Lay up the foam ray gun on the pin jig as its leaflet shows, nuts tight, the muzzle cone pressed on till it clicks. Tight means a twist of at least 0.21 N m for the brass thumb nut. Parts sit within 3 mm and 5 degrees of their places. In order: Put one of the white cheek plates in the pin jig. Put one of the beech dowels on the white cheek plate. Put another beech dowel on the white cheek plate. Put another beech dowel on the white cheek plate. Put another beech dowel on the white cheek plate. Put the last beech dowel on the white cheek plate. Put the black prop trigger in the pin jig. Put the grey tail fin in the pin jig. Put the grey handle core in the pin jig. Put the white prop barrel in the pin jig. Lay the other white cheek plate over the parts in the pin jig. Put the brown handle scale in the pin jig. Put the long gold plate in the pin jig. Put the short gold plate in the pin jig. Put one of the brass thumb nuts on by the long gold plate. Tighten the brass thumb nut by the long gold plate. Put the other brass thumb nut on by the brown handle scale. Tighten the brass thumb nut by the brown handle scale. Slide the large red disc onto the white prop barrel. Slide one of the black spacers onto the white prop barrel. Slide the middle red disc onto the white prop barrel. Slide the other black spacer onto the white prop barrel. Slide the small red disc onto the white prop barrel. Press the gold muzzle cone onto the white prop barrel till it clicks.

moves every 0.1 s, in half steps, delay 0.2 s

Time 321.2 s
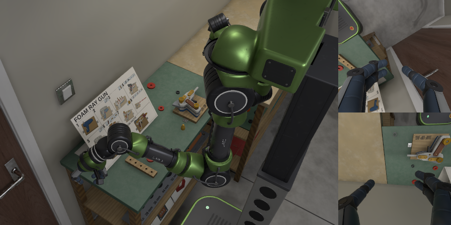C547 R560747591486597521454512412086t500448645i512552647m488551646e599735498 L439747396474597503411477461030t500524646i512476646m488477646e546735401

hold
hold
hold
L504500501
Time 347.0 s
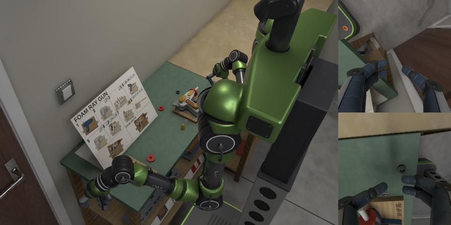C547 R578812586495600493585501447025t500478629i512521630m488521630e600775495 L438787396474597503411478461030t500524646i512476646m488477646e546775401

hold
Rm500499500
hold
hold
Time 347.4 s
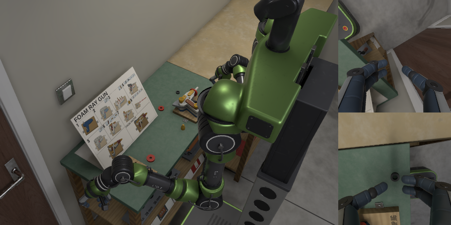C547 R581814586500600500584500446026t500478630i512521630m488521631e600775492 L438787396474597503411478461030t500524646i512476646m488477646e546775401

R500514500
R500530500
R500536500
R500530498
R500518500
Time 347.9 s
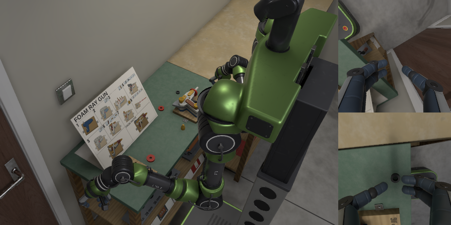C547 R581817586500600500584500446025t500478630i512521630m488521631e600775492 L438787396474597503411478461030t500524646i512476646m488477646e546775401

hold
hold
R502498498
hold
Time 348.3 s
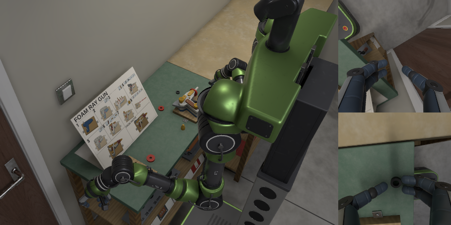C547 R581820586500600500584500446025t500478630i512521630m488521631e600775491 L438787396474597503411478461030t500524646i512476646m488477646e546775401

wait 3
R502498500
hold
hold
Rt500506499i500495500m500495499
hold
Rt500506500i500495500m500495500
Rt500505500i500495500m500495500
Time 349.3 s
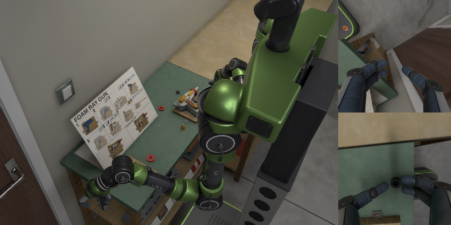C547 R581820586500600500584500446018t500482629i512518630m488518630e600775491 L438787396474597503411478461030t500524646i512476646m488477646e546775401

Rt500505500i500495500m500495500
Rt500505500i500495500m500495500
Rt500501499i500499499m500499499
Rt500501498i500499498m500499498
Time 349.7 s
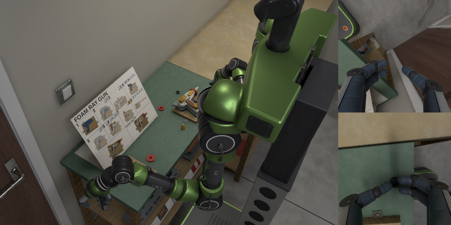C547 R581820586500600500584500446009t500487630i512514631m488514631e600775491 L438787396474597503411478461030t500524646i512476646m488477646e546775401

R502498498
R502490498t500503499i500497499m500497499
R502478498
R502468498
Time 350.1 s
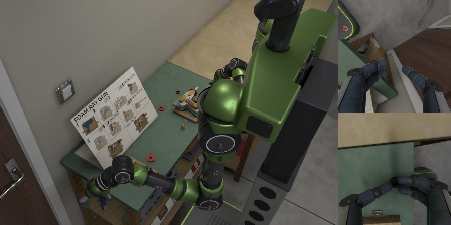C547 R581819586500600500584500446010t500487629i512514630m488514630e600775491 L438787396474597503411478461030t500524646i512476646m488477646e546775401

R502468498
hold
hold
hold
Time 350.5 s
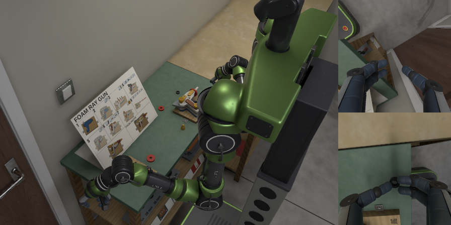C547 R581815586500600500584500446009t500487630i512513631m488513630e600775492 L438787396474597503411478461030t500524646i512476646m488477646e546775401

hold
R481478491500496500500
R459456481502490502500
R427440467502482502500
R400436454504476503500
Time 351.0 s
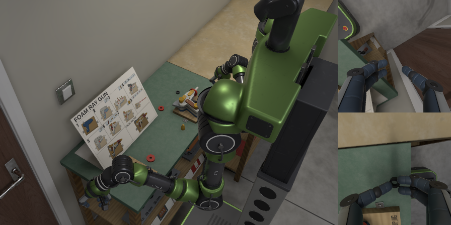C547 R578812585500600500585500448009t500487630i512513631m488513630e601775492 L438787396474597503411477461030t500524646i512476646m488477646e546775401

R383436447503472505500
R378442442503470505500
R376454442503470507500
R380472443503472507500
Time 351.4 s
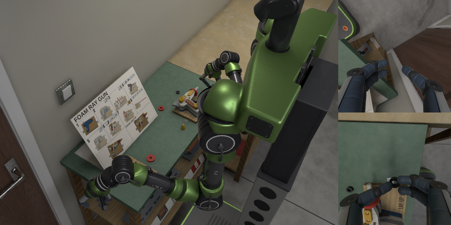C547 R560801577498600502592502462009t500487630i512513631m488513630e601775492 L438787396474597503411478461030t500524646i512476646m488477646e546775401

R397492452501476506500
R420510460501480504500
R452520475
R478520488t500504498i500498500m500499500
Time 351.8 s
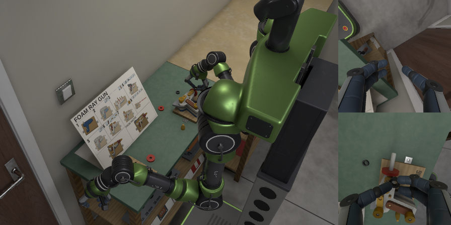C547 R541798569496600503597505476009t500487630i512513631m488513630e601775493 L438787396474597503411478461030t500524646i512476646m488477646e546775401

R495514495
hold
R502502498500500502500
R502500500
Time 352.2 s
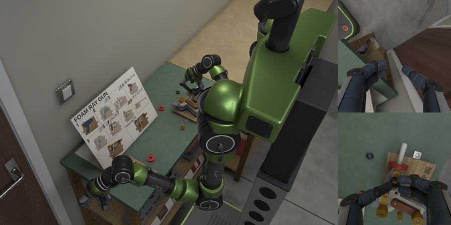C547 R538801567495600503597506478009t500487629i512514631m488514631e602775493 L438787396474597503411478461030t500524646i512476646m488477646e546775401

hold
hold
hold
Rt500503498i500498499
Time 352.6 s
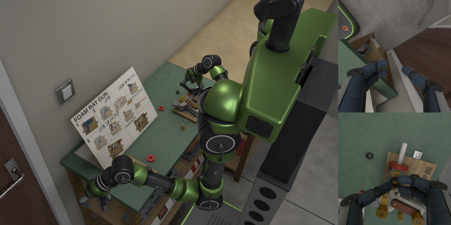C547 R538801567494600503597506478009t500487629i512514631m488514631e602775492 L438787396474597503411478461030t500524646i512476646m488477646e546775401

Rt500501500i500499500m500499500
Rt500499500i500501500m500501500
Rt500498500i500502500m500502500
Rt500496500i500504500m500504500
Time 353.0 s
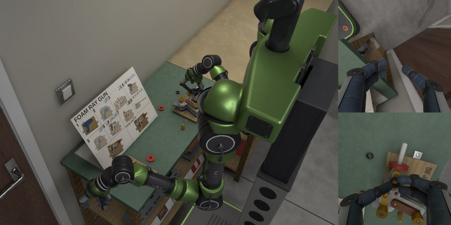C547 R538801567494600503597506478009t500487630i512514632m488514631e602775492 L438787396474597503411478461030t500524646i512476646m488477646e546775401

Rt500495500i500505500m500505500
Rt500492500i500506500m500506500
Ri500505499
Ri500503499
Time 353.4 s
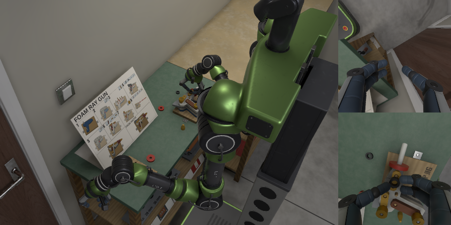C547 R538801567494600503597506478020t500482630i512519632m488519631e602775492 L438787396474597503411478461030t500524646i512476646m488477646e546775401

hold
R502498498502500498500
R502500500514500488500m500500499
R502502500528502477500
R500502500538504468500
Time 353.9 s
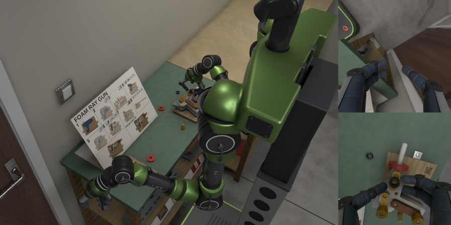C547 R538801567495600504597506478027t500478630i512522631m488521631e602775492 L438787396474597503411478461030t500524646i512476646m488477646e546775401

R500500502545504463500
R502502502547504462500
R502502502547504462500
R502502502547504464500
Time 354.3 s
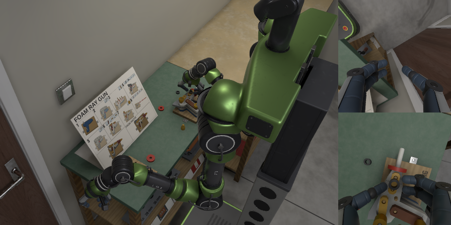C547 R539802568514596526597492476027t500477630i512522631m488521630e605775491 L438787396474597503411478461030t500524646i512476646m488477646e546775401

R502500502542502469500
R502500502528502479500
R502500500516500489500
hold
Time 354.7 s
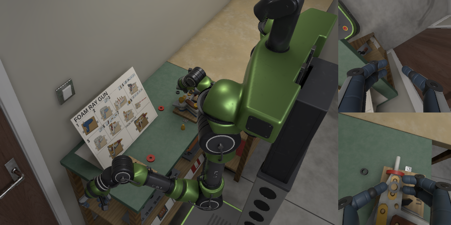C547 R539802569533581549593479470027t500477630i512522631m488521630e607775491 L438787396474597503411478461030t500524646i512476646m488477646e546775401

hold
hold
hold
hold
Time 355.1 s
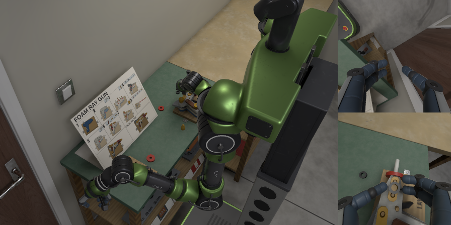C547 R539802569536577552593477469027t500477630i512522631m488521630e607775491 L438787396474597503411478461030t500524646i512476646m488477646e546775401

hold
R502500500
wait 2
R502500500t500505500i500495500m500495500
hold
Rt500505500i500495500m500495500
Rt500504500i500495500m500495500
Rt500502499i500499500m500499500
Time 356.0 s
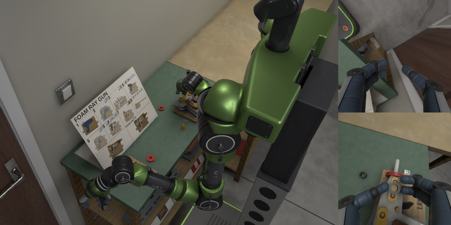C547 R539802569536577552593477469018t500482630i512517631m488517630e607775491 L438787396474597503411478461030t500524646i512476646m488477646e546775401

Rt500503498i500498499m500498499
Rt500505497i500498498m500497498
hold
R506492503491500505500i500497499m500495498
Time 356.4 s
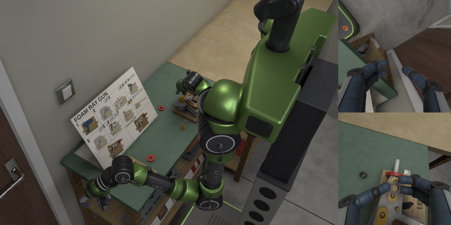C547 R539802569536577552593477469014t500484629i512515630m488516631e607775491 L438787396474597503411478461030t500524646i512476646m488477646e546775401

R509476508480502513500
R518470523462504522500
R528476539444504533500t500504499m500494497
R537488557428504542500
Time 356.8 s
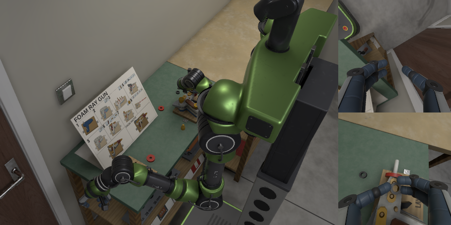C547 R540800571532584543593480471012t500485628i512512629m488516631e605775492 L438787395474597503411478461030t500524646i512476646m488477646e546775401

R543498568418504549500
R546508571411504554500
R547520569407504557500
R543532558405504556500
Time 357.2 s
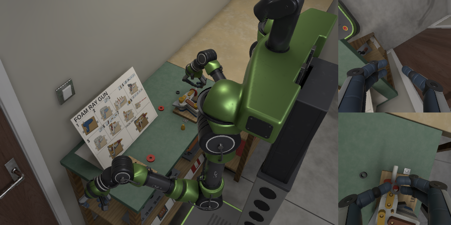C547 R546800580508600499596492475011t500486629i512512629m488516630e595775505 L438787396474597503411478461030t500524646i512476646m488477646e546775401

R531544542407504555500
R519548522416504550500
R508546503427504544500
R501536494447504533500
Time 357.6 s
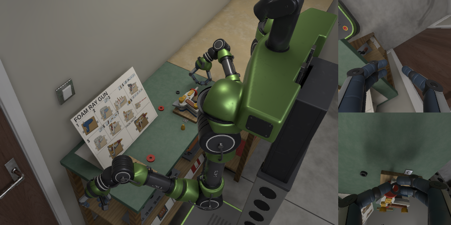C547 R551807587477582447596509472011t500486629i512512629m488516630e595770527 L439787396474597503411477461030t500524646i512476646m488477646e546775401

hold
R499508494488502508500
hold
Ri500499500m500493497
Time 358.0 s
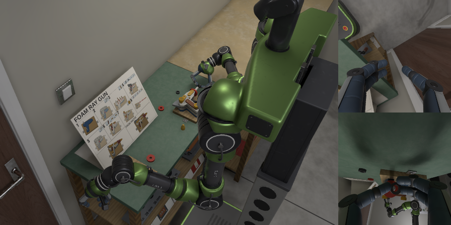C547 R551811586465563431593516467011t500486629i512512629m488516630e596767534 L438787396474597503411477461030t500524646i512476646m488477646e546775401

R500498498
hold
hold
R498498498
R498496498
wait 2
